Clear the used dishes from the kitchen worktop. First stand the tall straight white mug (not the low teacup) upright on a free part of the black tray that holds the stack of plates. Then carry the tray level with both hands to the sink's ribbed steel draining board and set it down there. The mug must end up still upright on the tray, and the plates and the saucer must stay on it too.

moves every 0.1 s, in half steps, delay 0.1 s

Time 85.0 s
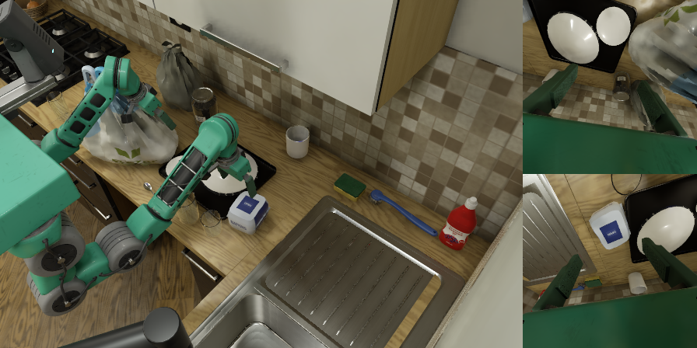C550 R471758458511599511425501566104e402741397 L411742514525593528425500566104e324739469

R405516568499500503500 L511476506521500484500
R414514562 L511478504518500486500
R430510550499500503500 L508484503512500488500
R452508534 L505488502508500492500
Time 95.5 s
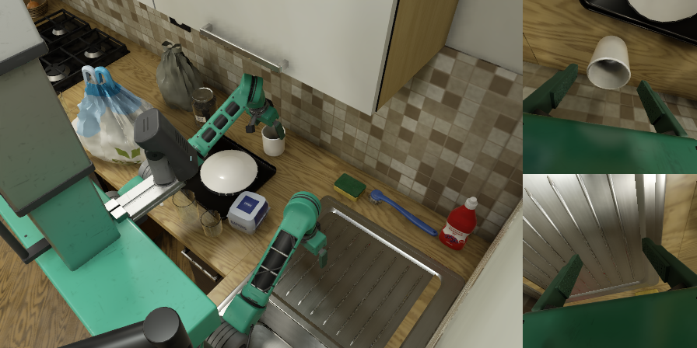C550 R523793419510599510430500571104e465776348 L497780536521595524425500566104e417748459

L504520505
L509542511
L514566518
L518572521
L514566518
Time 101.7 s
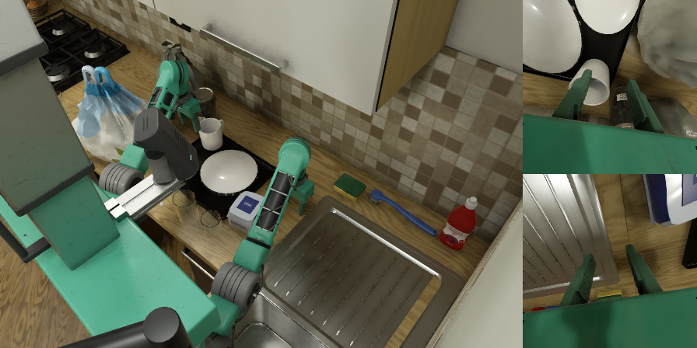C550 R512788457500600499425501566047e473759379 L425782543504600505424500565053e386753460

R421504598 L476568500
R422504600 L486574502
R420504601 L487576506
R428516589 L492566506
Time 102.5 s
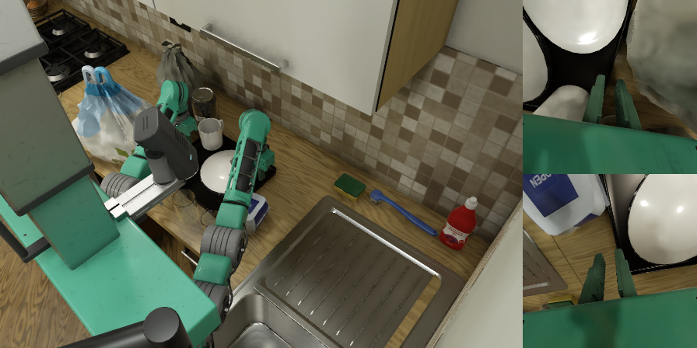C550 R485793491500600499424501566018e465751401 L418805544500600500424500565018e384764459

R498560505
R499538503503500501500
hold
hold
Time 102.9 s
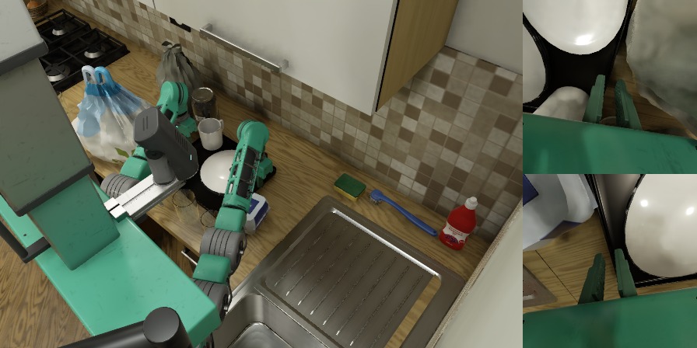C550 R484805492500600499425500566018e464755401 L417806544500600500424500565018e384764459

hold
hold
R499514498 L500514500
R501526497 L502526499
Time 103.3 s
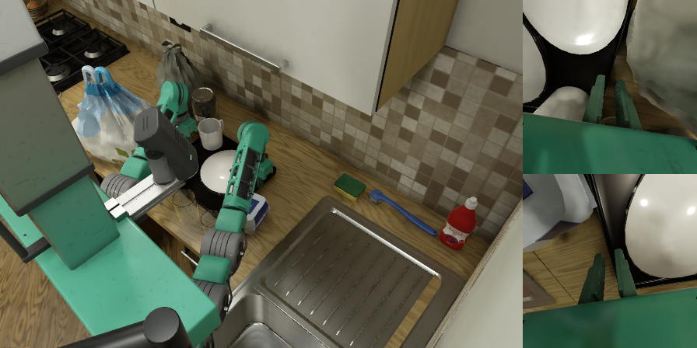C550 R484805492500600500424500566018e464755401 L417806544500600500424500565018e384764459

R501536497 L502534499
R500530500 L502528499
R500518500 L500520500
R498508501
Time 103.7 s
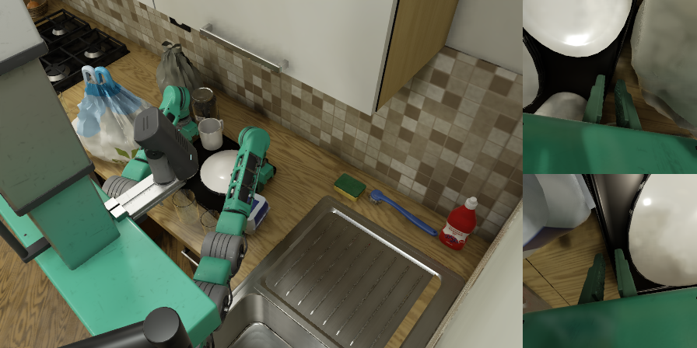C550 R485811492500600500425500566018e464758400 L418811544500600500425500566018e384767458

hold
R499502498500500500482 L497506497499500498482
R499500498
hold
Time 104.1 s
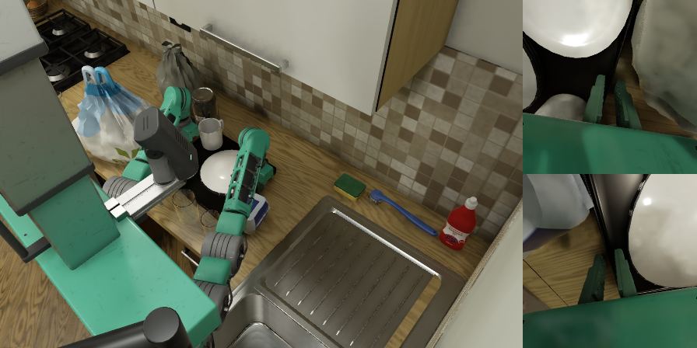C550 R485812492500600500424500566018e464758400 L418811544499600500425499566018e384767458

hold
hold
hold
hold
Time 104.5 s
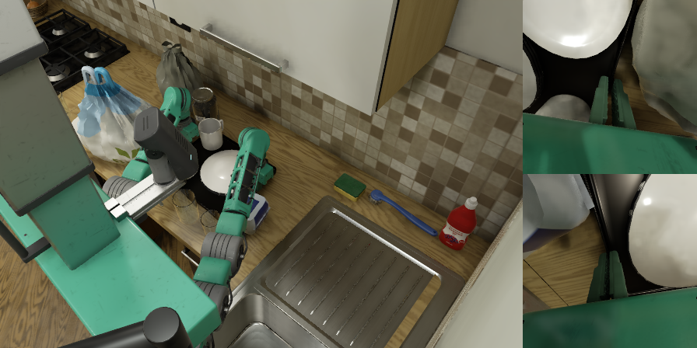C550 R484811492500600500425500566003e464758400 L418812544499600500425499566004e384767458

hold
hold
hold
R499500498
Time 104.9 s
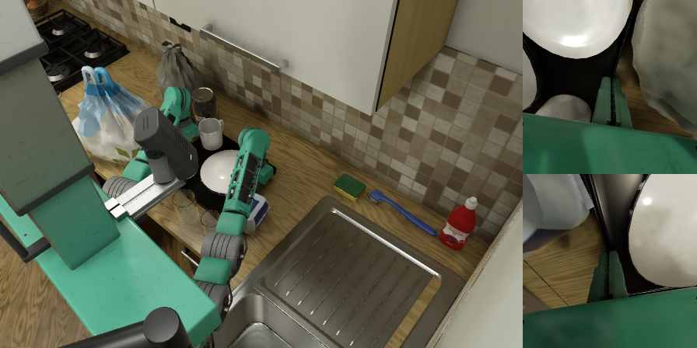C550 R484812492500600500425500566003e464758400 L418812544499600500425500566002e384767458

R499494498 L497496499
R500488500 L498490501
R500478500 L498480501
R502470504 L500472504
L499472507
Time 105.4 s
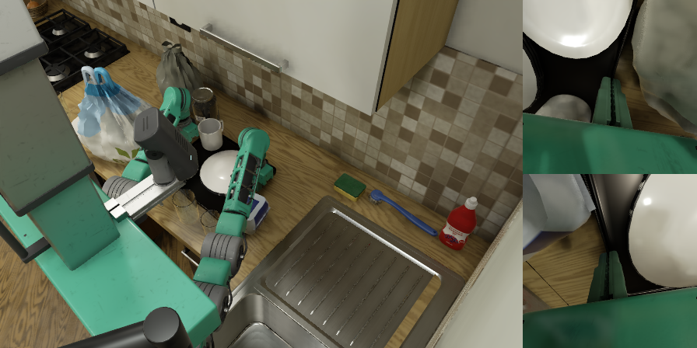C550 R484811492500600500425500566002e464758400 L418812544499600499425500566002e384767459

R501482508
L501482506
hold
hold
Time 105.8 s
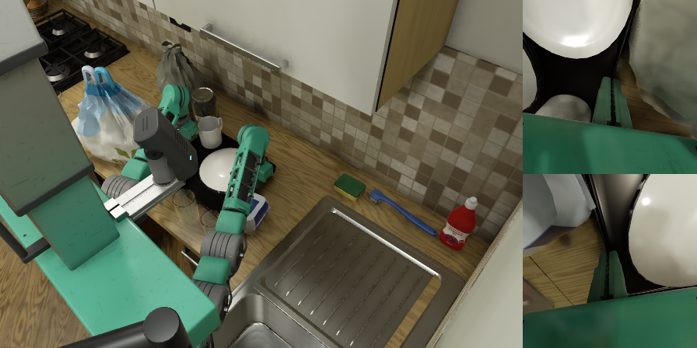C550 R484808492500600500425500566002e464757401 L418809544500600499425501566002e384766459

R503470503 L502468505
R502444504 L501442506
R502410504 L501408506
R502390505 L501392508
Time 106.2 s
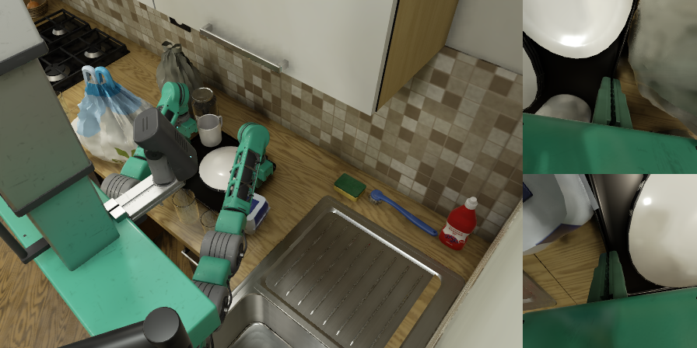C550 R484804492500600500425500566002e464755401 L418804543500600499425500566002e384763459

R505390502 L502392504
R511408495 L508408499
R528444479 L525440482
R547468462 L546466465
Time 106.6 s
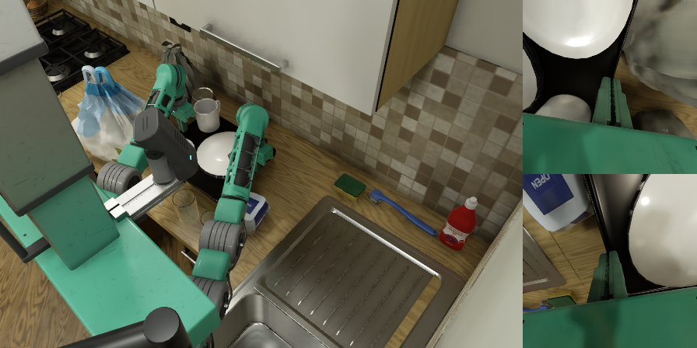C550 R485786492500600500425500566002e465747402 L418786544500600499425501566002e385753461

R571488443 L567486444
R587494429 L585492430
R594496421 L593492424
R598496420e524516470 L595494423e528502459
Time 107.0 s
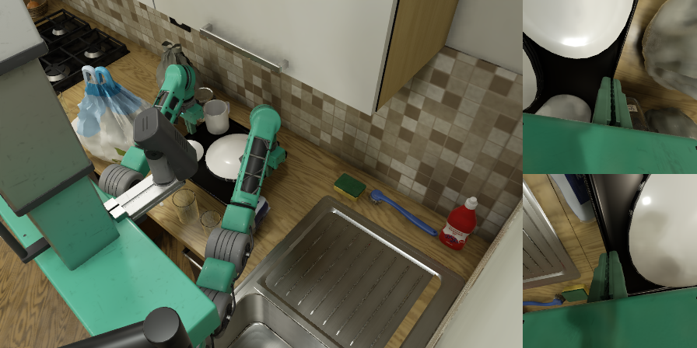C550 R496782482500600501425500566002e470751397 L430783534500600500425500566002e388752456

R596494421 L593492424
R596496421 L593492424
R595498419 L593494422
R595496417 L592496420
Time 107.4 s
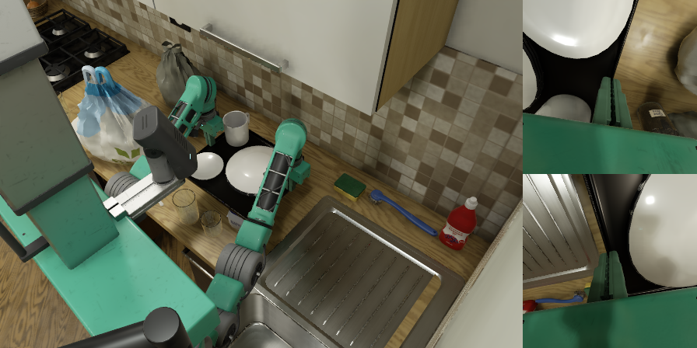C550 R514782466500600501425499566002e477755387 L448782518500600500425500566002e394753449

R593494418 L589494419
R592494416 L589492419
R593496413 L589492415
R592496411 L589492415
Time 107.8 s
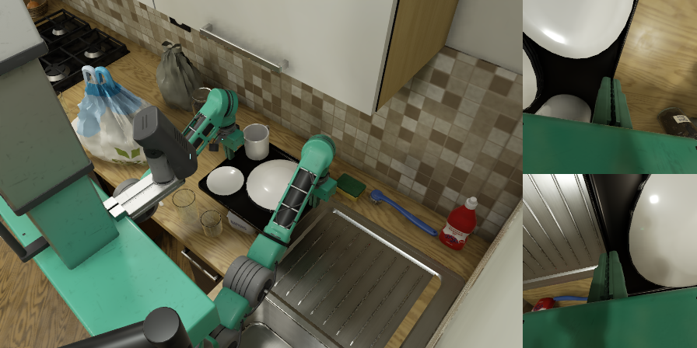C550 R531782450499600500425499566002e482755378 L465783502500600499425500566002e400755443

R590496410 L587494414
R588494411 L585494415
R587494409 L583492411
R586494408 L583492411
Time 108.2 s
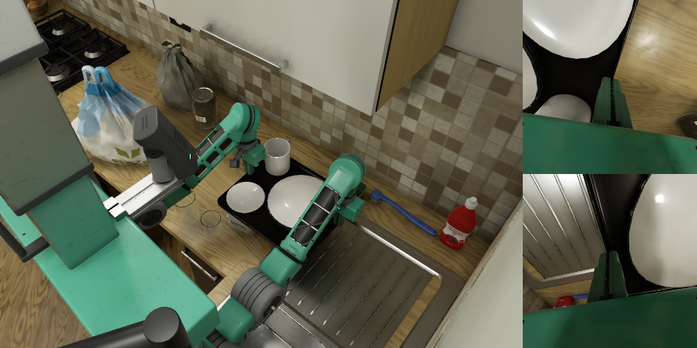C550 R547782432499600500425499566002e488755369 L481783484500600500425500566002e408755438

R583494407 L581492410
R583494407 L581494410
R583494405 L580494408
R584494404 L580494408
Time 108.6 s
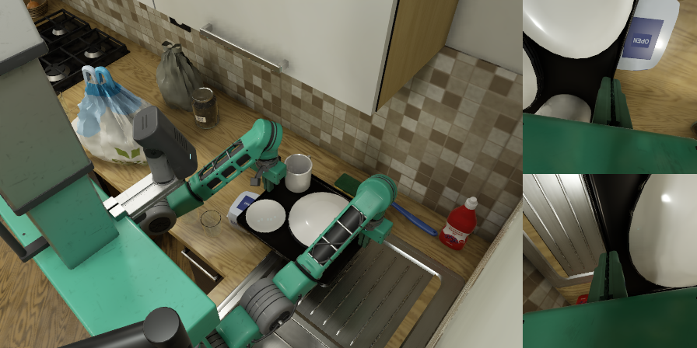C550 R563782414499600500425499566002e494754361 L496783466500600500425500566002e416755432

R583498407 L581494410
R582502407 L579500411
R579514411 L578512413
R573528418 L570528421
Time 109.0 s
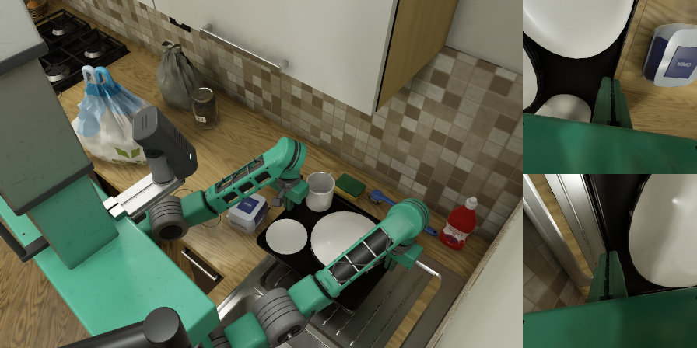C550 R578783396499600500425499566002e501754354 L511783448500600500425500566002e427755426

R556554438 L554552439
R537570460 L535568461
R518586481 L516584482
R508590494 L507586495
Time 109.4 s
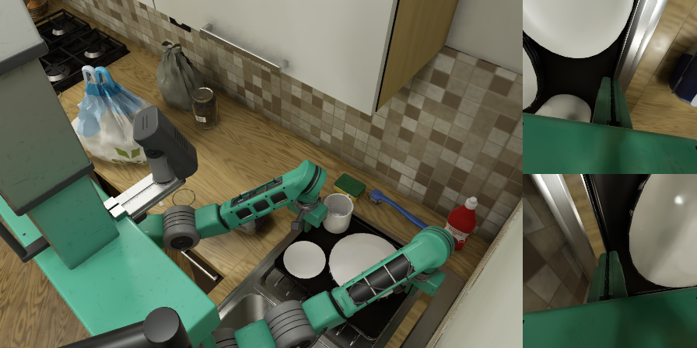C550 R589793383499600500425499566002e506760350 L522793435500600500425500566002e434760421

R504576500 L503576501
R505554502 L503556503
R505534502 L504534505
R505520502 L503520503
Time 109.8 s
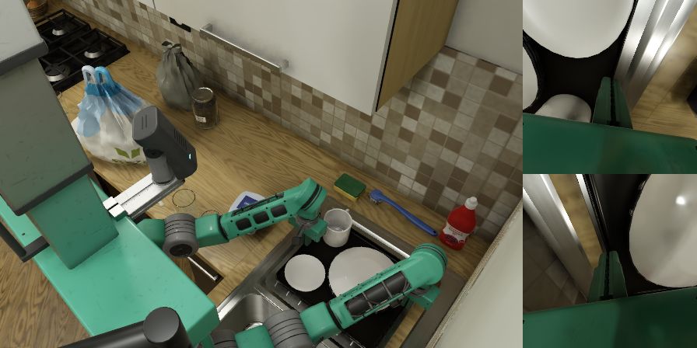C550 R589809382499600500425499566002e505769348 L523808434500600499425500566002e432767420

R503508503 L502508504
hold
hold
R503494501500500500500
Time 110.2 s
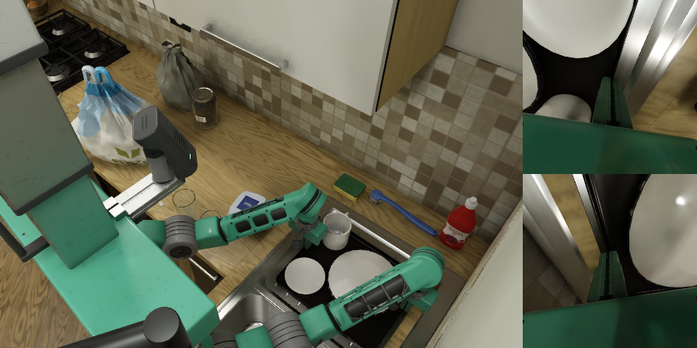C550 R589812382500600500425500566002e504771348 L523812434500600499425500566002e432769420

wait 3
R503498501500500500510 L503500503502498499510
hold
hold
R503498503
hold
